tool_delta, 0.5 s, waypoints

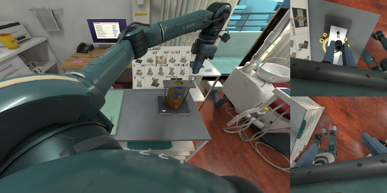R 455 55 -29, 0 100 0, 74 0 -67, 110. L 243 261 446, 0 100 -1, -2 -1 -100, 19. Base. Head 42 45. Camera 530, 0 71 71, 100 0 0

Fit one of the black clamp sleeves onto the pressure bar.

R500499500 L505499509500500500495 B500500500
